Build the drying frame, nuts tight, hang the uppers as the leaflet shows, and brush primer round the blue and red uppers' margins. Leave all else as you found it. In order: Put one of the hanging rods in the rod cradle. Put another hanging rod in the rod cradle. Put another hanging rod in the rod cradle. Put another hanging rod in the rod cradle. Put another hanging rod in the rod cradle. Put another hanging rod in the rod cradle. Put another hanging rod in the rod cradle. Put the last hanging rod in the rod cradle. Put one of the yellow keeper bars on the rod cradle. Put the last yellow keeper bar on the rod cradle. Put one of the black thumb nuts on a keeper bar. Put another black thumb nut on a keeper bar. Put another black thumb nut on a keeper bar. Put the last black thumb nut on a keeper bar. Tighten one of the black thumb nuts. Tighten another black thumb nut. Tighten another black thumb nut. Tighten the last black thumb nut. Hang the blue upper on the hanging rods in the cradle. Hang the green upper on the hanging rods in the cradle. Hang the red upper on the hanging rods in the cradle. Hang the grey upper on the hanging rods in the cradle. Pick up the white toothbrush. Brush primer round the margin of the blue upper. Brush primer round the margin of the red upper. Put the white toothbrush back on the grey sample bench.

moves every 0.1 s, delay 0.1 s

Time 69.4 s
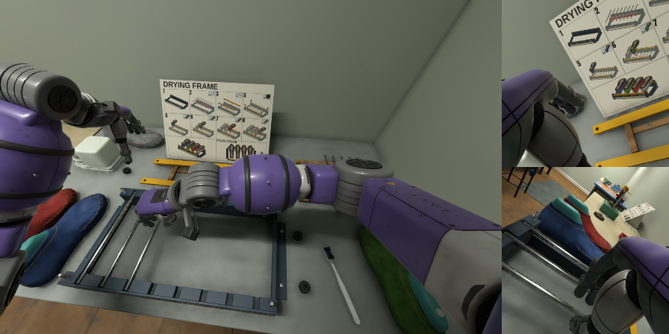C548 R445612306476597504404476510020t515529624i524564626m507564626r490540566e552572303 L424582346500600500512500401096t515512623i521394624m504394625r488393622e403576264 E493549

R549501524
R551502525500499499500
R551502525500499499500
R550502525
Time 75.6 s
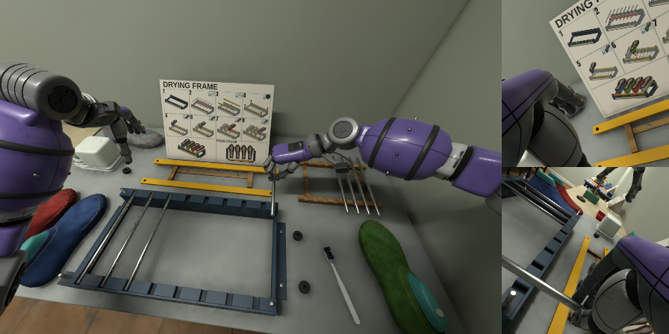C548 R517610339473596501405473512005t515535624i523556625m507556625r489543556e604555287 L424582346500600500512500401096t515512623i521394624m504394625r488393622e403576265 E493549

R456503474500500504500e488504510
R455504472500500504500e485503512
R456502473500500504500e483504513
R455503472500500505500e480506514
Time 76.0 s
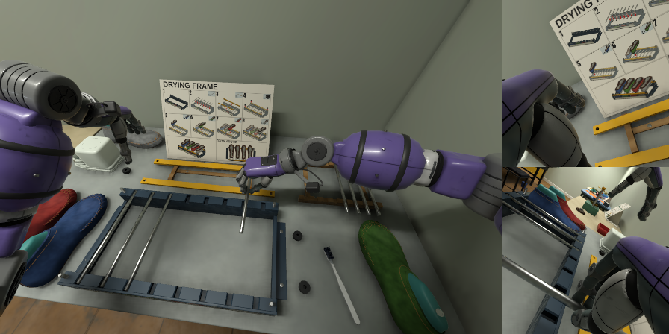C548 R497611328467594501406467512005t515535624i523555625m507556625r489543556e598557291 L424582346500600500512500401096t515512623i521394624m504394625r488393622e403576265 E493549

R456503472500500504500e477509513
R455502472500500504500
R456503473500501504500
R456504473500501505500
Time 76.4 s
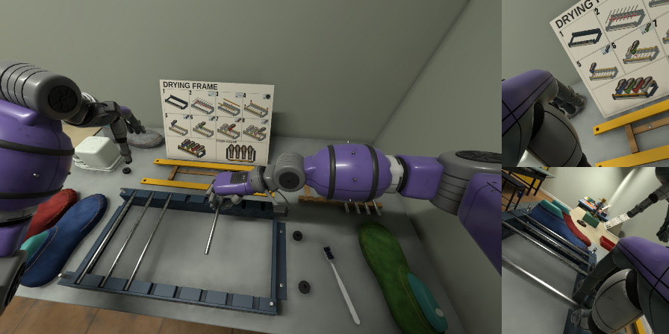C548 R477612316461592501408462512005t515535624i523555625m507555625r489543556e588562297 L424582346500600500512500401096t515512623i521394624m504394625r488393622e403576265 E493549

R455503472500500505500t500514495
R455503473500500504500
R461506477501501503500
R471511482501501503500
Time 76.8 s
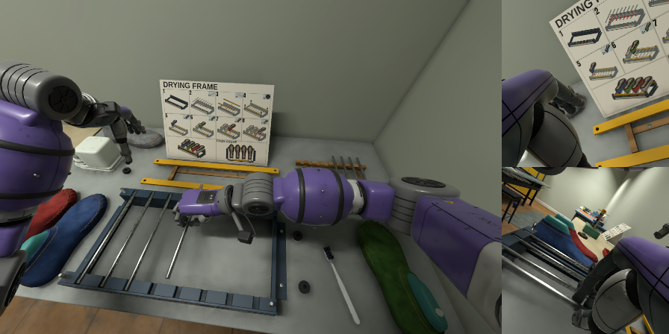C548 R458614304456590501411456512005t515535624i523555625m507555625r489543556e575577294 L424582346500600500512500401096t515512623i521394624m504394625r488393622e403576265 E493549

R484510490500500502500
R493505495t501515495i499493498
hold
R500500500
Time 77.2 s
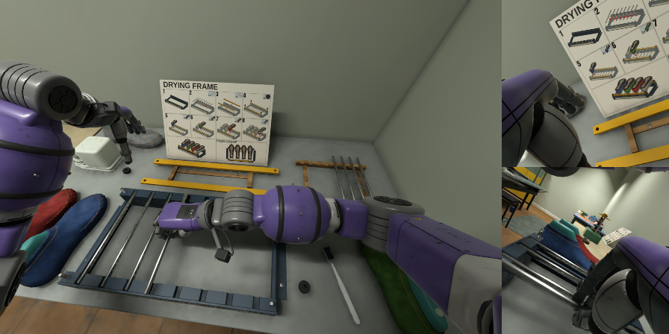C548 R449617299453588501412454513005t514535624i523555625m507556625r489543556e567585291 L424582346500600500512500401096t515512623i521394624m504394625r488393622e403576265 E493549

hold
R501504500500501500500
R501510499499502500500
R501511501498502501500
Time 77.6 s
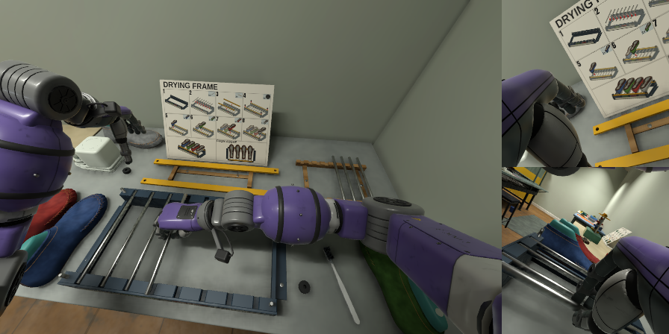C548 R449618299453588501412453513005t514535624i524555626m507556625r489543556e567585290 L424582346500600500512500401096t515512623i521394624m504394625r488393622e403576264 E493549

R501506505
R502505506501500500500
R501506503504500499500
R500506500505500499500
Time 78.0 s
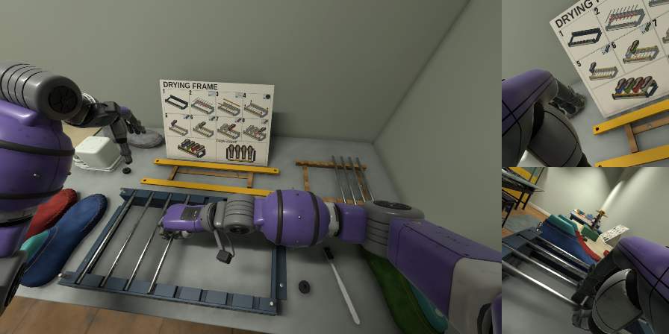C548 R450622300452588501413453515005t514535624i524555626m507556625r489543556e567586289 L424582346500600500512500401096t515512623i521394624m504394625r488393622e403576264 E493549

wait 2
R500501501t501511497i499495498m499495498
Rt500504499i500498499m500498499
Rt500499500i500501500m500501500
Rt500499500i500501500m500501500
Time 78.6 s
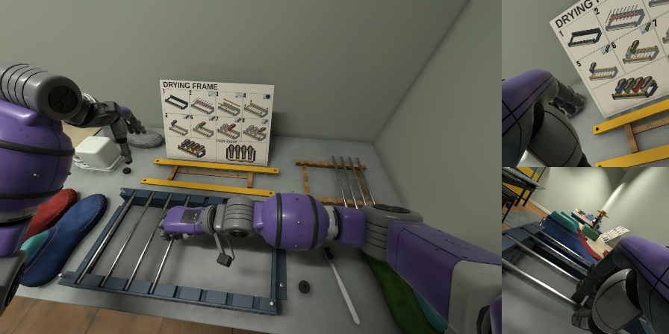C548 R450623300453588505413453513006t515535624i524556626m506556626r489543556e567587288 L424582346500600500512500401096t515512623i521394624m504394625r488393622e403576265 E493549

Rt500498500i499502500m500502500
Rt500498500i500502500m500502500
Rt500495500i500507500m500507500r500499502
Ri500507500r500499505
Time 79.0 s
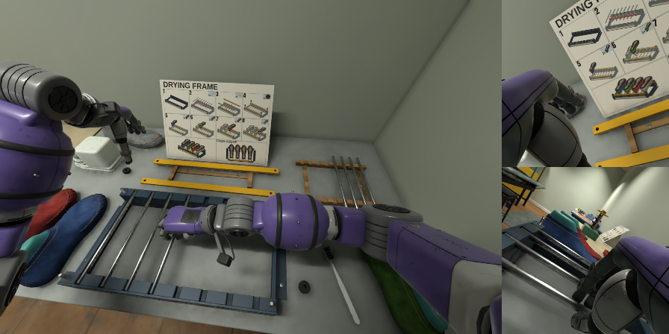C548 R450623300453588505413453513011t515532624i524558626m507559626r489543556e567587288 L424582346500600500512500401096t515512623i521394624m504394625r488393622e403576264 E493549

Rt500498500r501497506
Rr501498507
hold
Rr500500504
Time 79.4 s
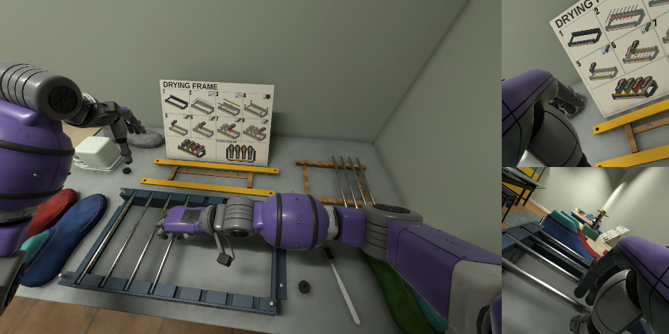C548 R450623300453588505413453513020t515529624i524564626m506564626r490540563e567587288 L424582346500600500512500401096t515512623i521394624m504394625r488393622e403576265 E493549

R500498500
R500486500
R502473501500500499500
R512468506500500496500
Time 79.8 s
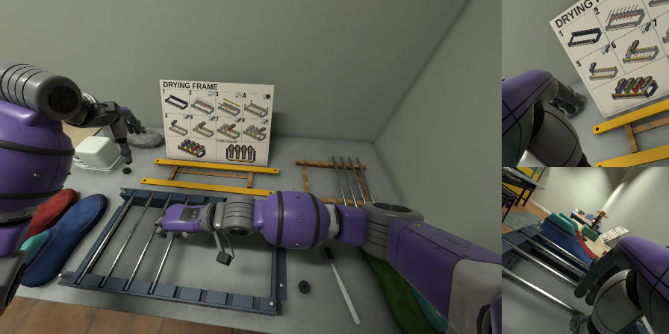C548 R450619300453588505413453513020t515529624i524564626m506564626r490540566e567587288 L424582346500600500512500401096t515512623i521394624m504394625r488393622e403576264 E493549

R523472512499500493500
R535481520499500489500
R543491524498500486500
R547495526498499485500
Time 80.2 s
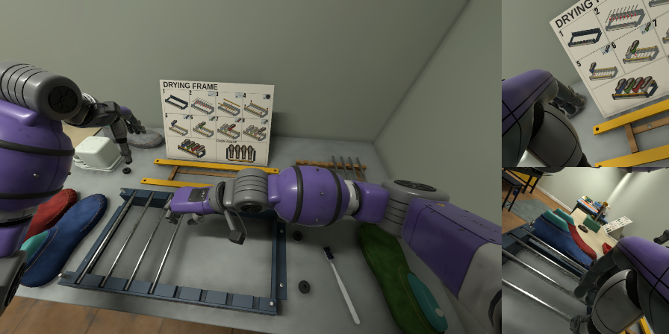C548 R462610307465594504407465513020t515529624i524565626m506564626r490540566e574577295 L424582346500600500512500401096t515512623i521394624m504394625r488393622e403576264 E493549

R546496524498499486500
R546497525499500486500
R547499525499500485500e520470503
R548500524498499486500e519473501
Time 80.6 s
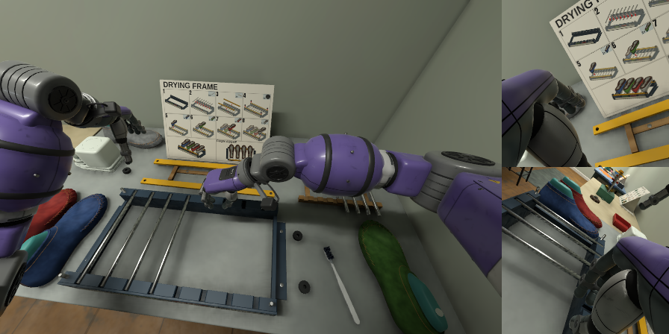C548 R483608317485599502402485514020t515529624i524565626m506564626r490540566e585563298 L424582346500600500512500401096t515512623i521394624m504394625r488393622e403576265 E493549

R547501523498499487500
R548504522498500488500
R549505521499500489500
R549507519499500490500
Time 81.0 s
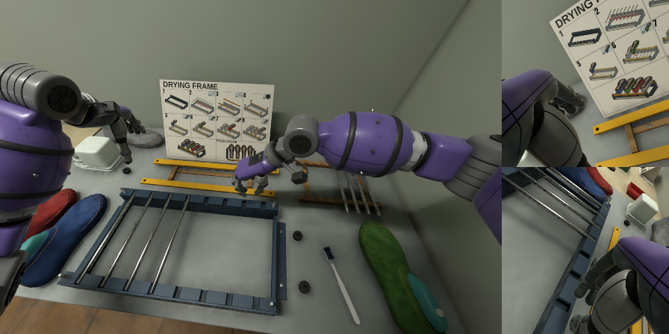C548 R504609327503600499401503513020t515529624i524565626m506564626r490540566e593553297 L424582346500600500512500401096t515512623i521394624m504394625r488393622e403576265 E493549

R548508518499500491500
R548509518499500491500
R548510518499499491500e512492492
R550511518500499491500e511492493
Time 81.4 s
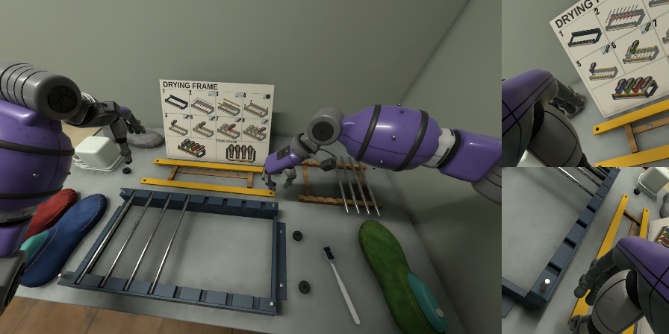C548 R526613334516599498402517512020t515529624i524565626m506564626r490540566e600550293 L424582346500600500512500401096t515512623i521394624m504394625r488393622e403576264 E493549

R550511518500500491500e509494493
R550510518499500491500e507496494
R548509517499500492500e505497496
R549511517499500492500e503499497
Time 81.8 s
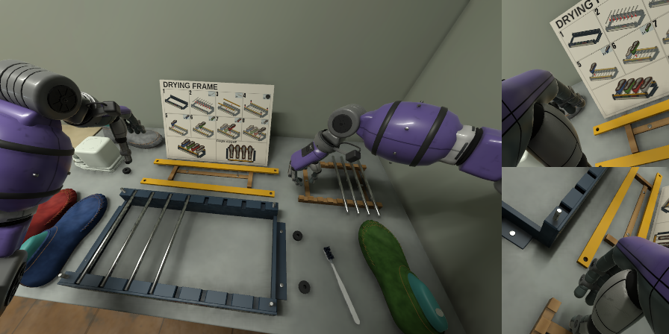C548 R548617342529596497405529511020t515529624i524565626m506564626r490540566e604548290 L424582346500600500512500401096t515512623i521394624m504394625r488393622e403576265 E493549

R550511518499500491500e501499499
R548510517500500491500e499499501
R549510517500500491500
R543508516500500492500
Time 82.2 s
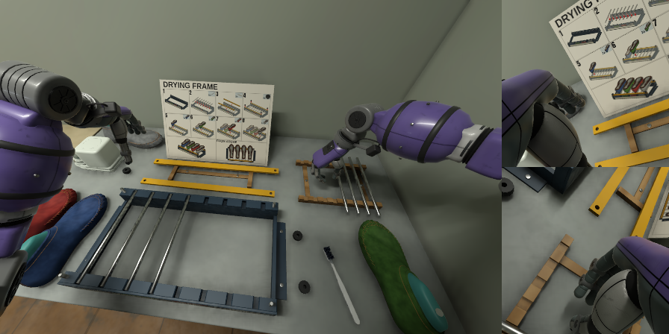C548 R570622349540592495409540511020t515529624i524565626m506564626r490540566e605548289 L424582346500600500512500401096t515512623i521394624m504394625r488393622e403576265 E493549

R534508512499499494500
R518504507
R506501502500500498500
R500500500
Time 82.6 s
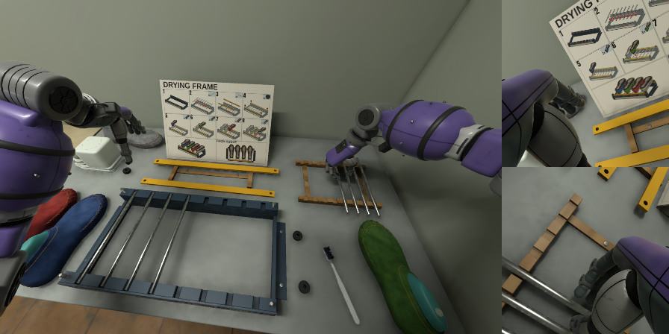C548 R582624353546589495412546510020t515529624i524565626m506564626r490540566e603549290 L424583346500600500512500401096t515512623i521394624m504394625r488393622e403576264 E493549

hold
R500502500
R499511501
R499520502
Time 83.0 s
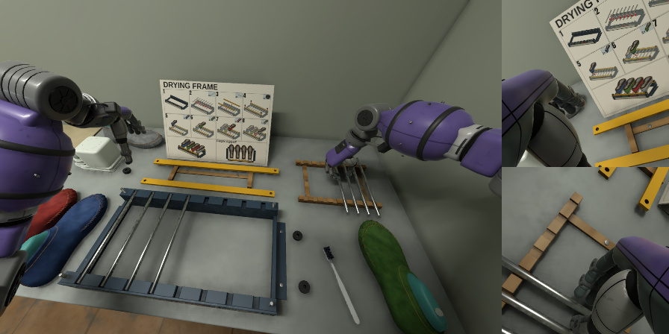C548 R582625353547588495412547510020t515529624i524565626m506564626r490540566e603549290 L424582346500600500512500401096t515512623i521394624m504394625r488393622e403576265 E493549

R499522502
R499517502
R500508500
R500502500
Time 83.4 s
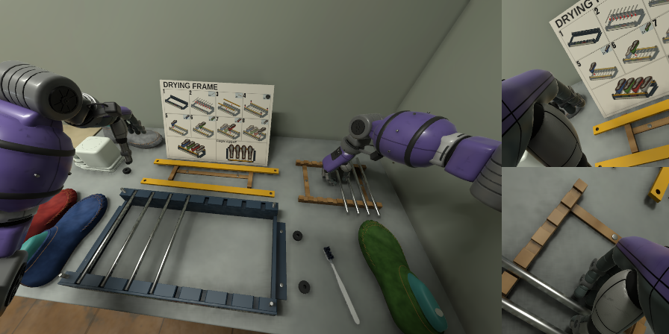C548 R581633354547588495412547510020t515529624i524565626m506564626r490540566e600553292 L424582346500600500512500401096t515512623i521394624m504394625r488393622e403576264 E493549

R500500500
hold
Rt500503500i500496499m500496499
Rt500505500i500494499m500494499
Ri500494500m500494500
Rt500504500i500496500m500495500
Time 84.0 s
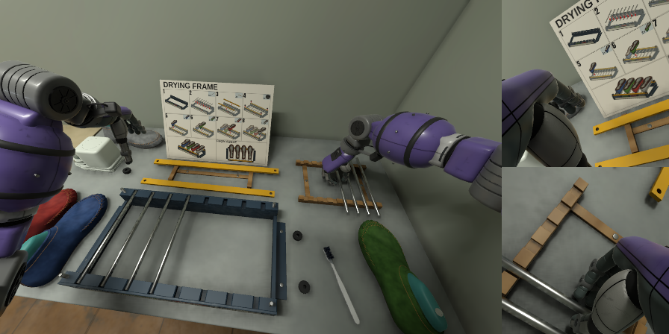C548 R581633354547588495412547510015t515532624i524561625m506561625r490540566e600553292 L424582346500600500512500401096t515512623i521394624m504394625r488393622e403576265 E493549

Rt500504500i500496500m500495500
Rt500504500i500495500m500495500
Rt500499500i500495500m500500499
Rt501504499i499499500m500498499
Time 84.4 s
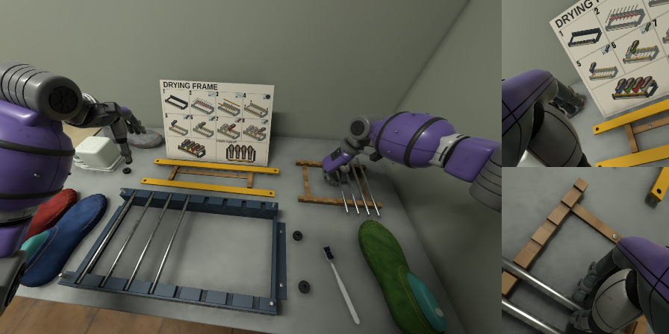C548 R581633354547588495412547510007t515535625i524557626m507557626r490540566e600553292 L424582346500600500512500401096t515512623i521394624m504394625r488393622e403576265 E493549

Rt501511496i499498498m499496497r500500498
Rt502517494i498496497m499493497r500500497
Ri499494497
Rr500500497
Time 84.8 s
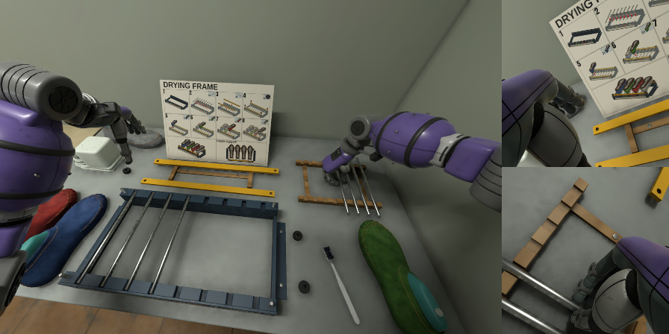C548 R582633354547588495412547510005t515536624i524556625m506556625r490540564e600553292 L424582346500600500512500401096t515512623i521394624m504394625r488393622e403576265 E493549

R499498500t501513496m500493497r500500497
R497486499
R491474497500499500500r500500497
R477474491500498500500t501506498m500497499e507486499
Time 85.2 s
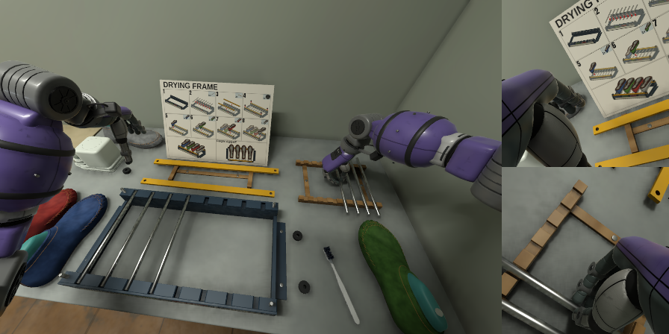C548 R581631354547588495412547510000t515543622i523553624m506553624r490540561e601552291 L424582346500600500512500401096t515512623i521394624m504394625r488393622e403576264 E493549

R462480486499497500500t501506498r500501497e502489502
R454483483498496500500t500495502i500502502m500501502r500500507e497494505
R451485482498496500500t499498503i500499502m500499502e493496507
R451487482499496500500t499499502m500498501
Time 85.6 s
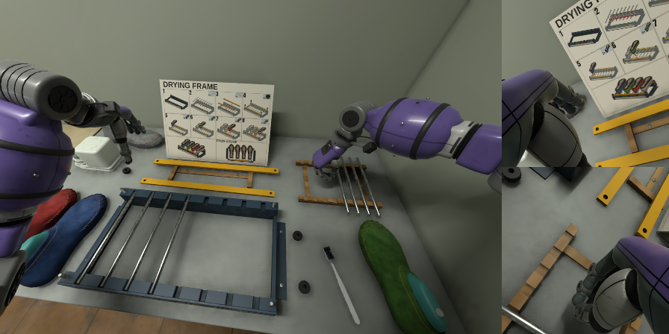C548 R567621348547588496412547506000t516543622i523553624m506552624r490541559e602547292 L424582346500600500512500401096t515512623i521394624m504394625r488393622e403576265 E493549

R452487482499496500500t500502501i500496500
R451486482498496500500t501506498i500496499m500496499
R466490488499497500500t501511496i499494497m499494497r500500497
Rt500504499i500497499m500498499
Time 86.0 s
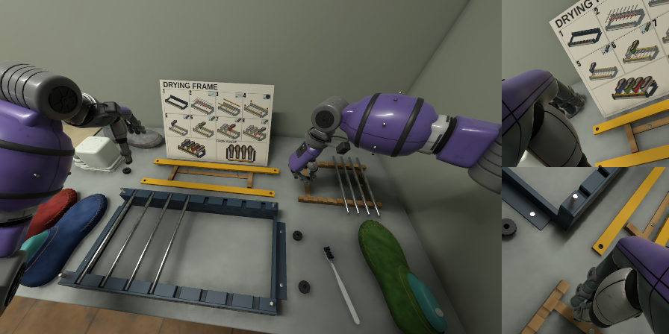C548 R545615341548588498412548500000t515541625i524552626m507551626r490540566e597547297 L424582346500600500512500401096t515512623i521394624m504394625r488393622e403576265 E493549

R499500499t500503499r500500497
Rt500504498m500498499r500501498
Rt500504499i499498499m500498499
hold
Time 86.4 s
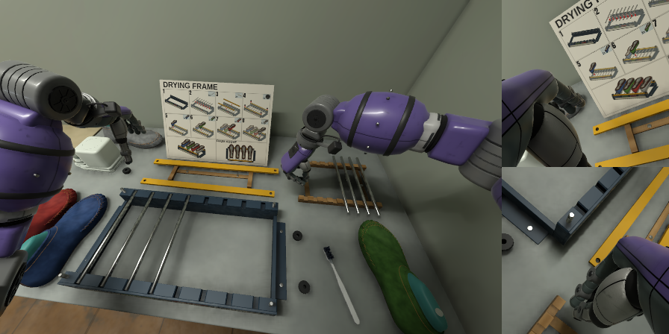C548 R542614340548588498412548499000t515542624i524551626m507551625r490540563e595547298 L424582346500600500512500401096t515512623i521394624m504394625r488393622e403576265 E493549

R500500500t500504499i499498499
hold
hold
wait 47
R510503503499499505500
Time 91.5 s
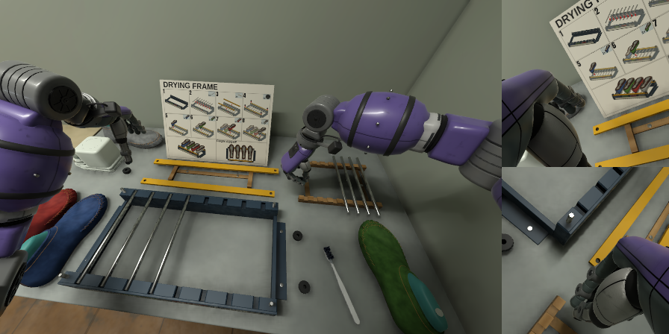C548 R542614340548588498412548499000t515542625i524551625m507551625r490541562e595547298 L424582346500600500512500401096t515512623i521394624m504394625r488393622e403576265 E493549

R521507507498497511500t500499499i500502500m500502499r500499501
R532510510497497515500t500492500i502511501m500509500r500499503
R536511512498497517500t500488500i500510500m500513500r500499504
R542511514499500518500i499511500
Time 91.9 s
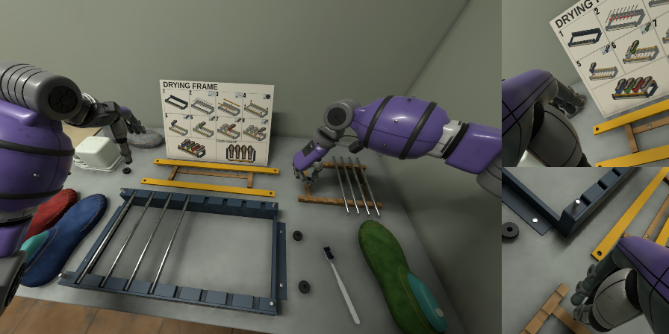C548 R551617343532595497405532494002t515539624i525556626m507556625r490540564e600548293 L424582346500600500512500401096t515512623i521394624m504394625r488393622e403576265 E493549

R547511516501504517500t500493500
R552511517503508515500
R551510517503510512500i500501500
R543508514503509509500e502503497
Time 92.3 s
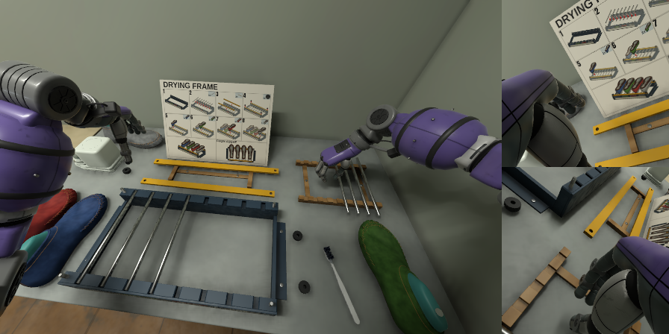C548 R571622349509600497400509502019t515530624i523564626m507564625r490540566e606552286 L424582346500600500512500401096t515512623i521394624m504394625r488393622e403576264 E493549

R534506511503508506500
R521503507502505503500
hold
hold
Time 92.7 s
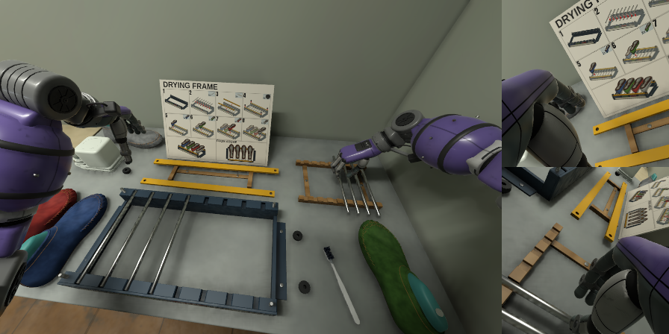C548 R583624353500600500401500512020t515529624i523564625m507564625r490540566e606553285 L424582346500600500512500401096t515512623i521394624m504394625r488393622e403576265 E493549

hold
hold
R500511500
R500521500
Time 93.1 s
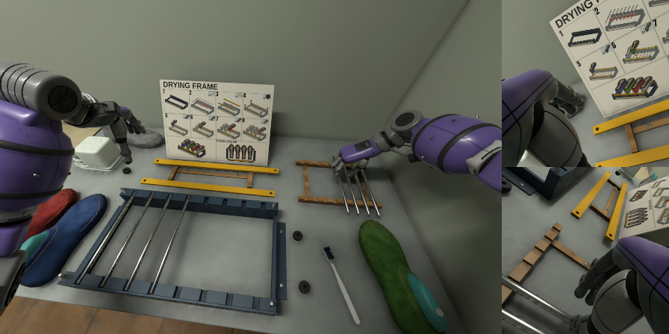C548 R583624353500600500401500512020t515529624i523564625m507564625r490540566e606553285 L424582346500600500512500401096t515512623i521394624m504394625r488393622e403576265 E493549

R500522501
R500517501
R500509500
hold
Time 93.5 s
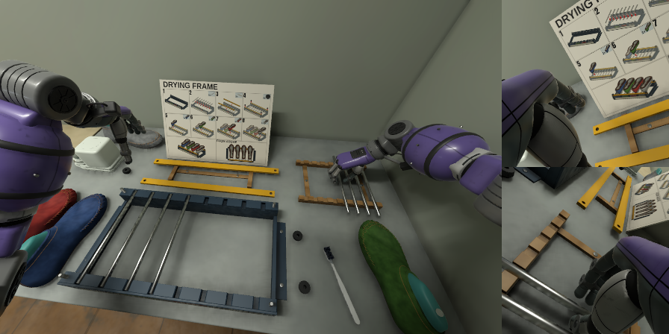C548 R583633353500600500401500512020t515529624i523564625m507564625r490540566e603558287 L424582346500600500512500401096t515512623i521394624m504394625r488393622e403576264 E493549

hold
hold
Rt500505500i500495500m500495500
hold
Rt500505500i500494500m500495500
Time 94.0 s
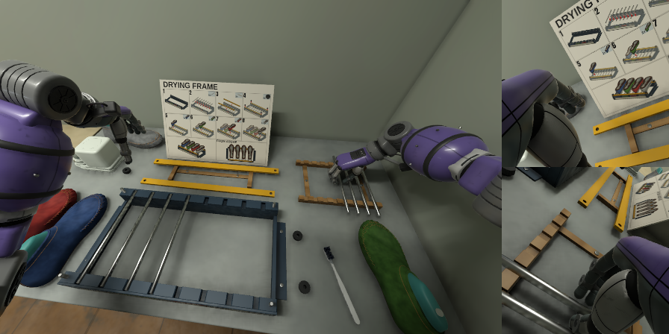C548 R583633353500600500401500512016t515531624i524562626m507562625r490540566e603558287 L424582346500600500512500401096t515512623i521394624m504394625r488393622e403576265 E493549

Rt500504500i500494500m500495500
Rt500504500i500494500m500495500
Rt500502500m500494500
Rt500504499i500498499m499499499
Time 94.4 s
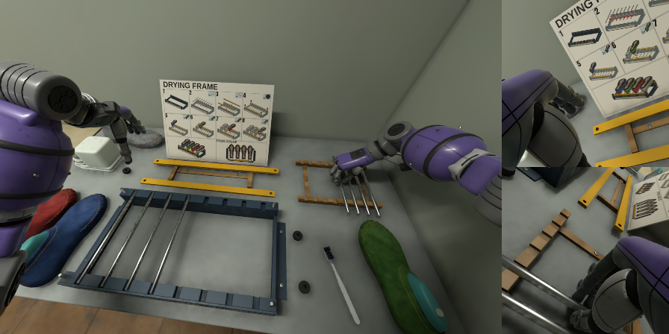C548 R583633353500600500401500512007t515534625i524556626m507557626r490540566e603558287 L424582346500600500512500401096t515512623i521394624m504394625r488393622e403576265 E493549

Rt501510497i499496498m499497498r500500498
Rt501516494i498494497m499495496r500500497
Ri498493497
Rt501515495i498492497m500493497r500500497
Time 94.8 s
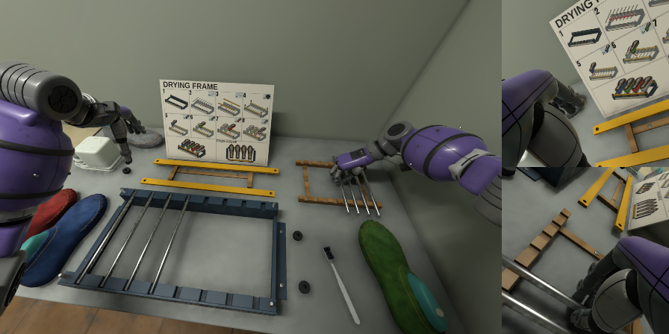C548 R583633353500600500401500512005t515536624i524556626m506557625r490540564e603558287 L424582346500600500512500401096t515512623i521394624m504394625r488393622e403576264 E493549

Ri499491497r500500497
R499492500
R497478499m499493497r500500497
R488470497499498500500
R472471493498495500500t502515495i498493498r500501497
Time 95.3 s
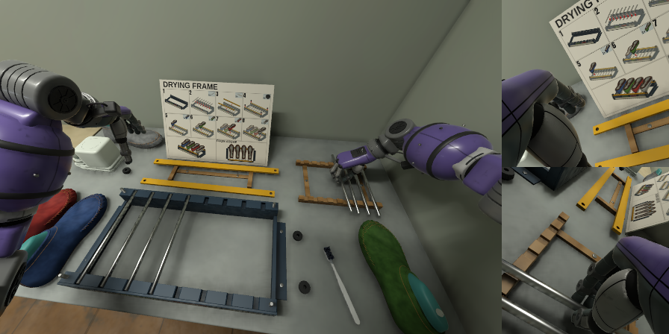C548 R582629353501600500401501512005t515536624i524555625m507556625r490540560e604556286 L424582346500600500512500401096t515512623i521394624m504394625r488393622e403576264 E493549

R458479489498493500500e504489500
R451483487497492500500
R448486486497492500500i498492497r500501499
R448488486497492500500
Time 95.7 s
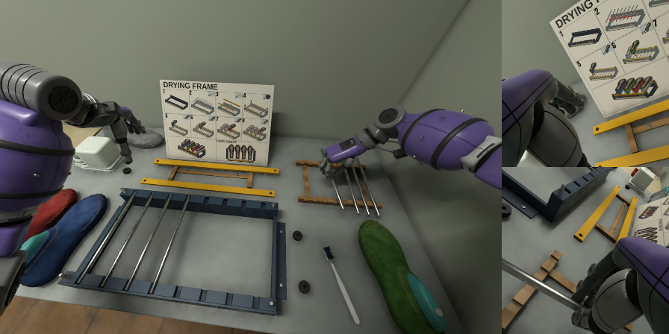C548 R566619349501600497400501502005t515536624i524556626m506556625r490541557e606552286 L424582346500600500512500401096t515512623i521394624m504394625r488393622e403576265 E493549

R449488487497492500500
R448487487497491500500r500501499e485499516
R449488486497492500500e484498516
R449490483497494501500e484500514
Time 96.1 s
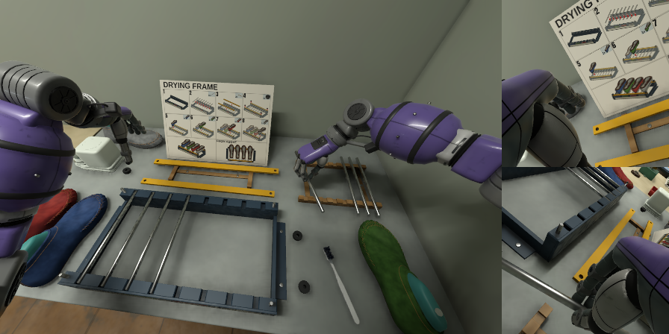C548 R544614343503600493401502489005t515536624i523555626m506556625r490542557e602552291 L424582346500600500512500401096t515512623i521394624m504394625r488393622e403576265 E493549

R449492481498496502500e485503512
R450494479499498502500e487504510
R452496476499500503500e489505507
R452497473500503505500e490506504
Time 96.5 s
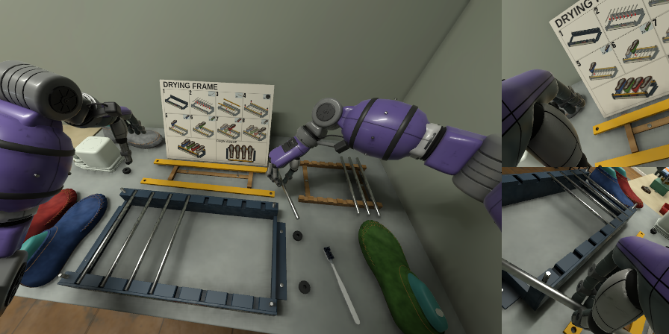C548 R522611335502599490401500483005t515536624i523555626m506556625r490543556e595552296 L424582346500600500512500401096t515512623i521394624m504394625r488393622e403576264 E493549

R454500472500505505500e493507502
R455503469501507506500e493509502
R457504469501508506500e493510502
R457503469501508506500e490510502
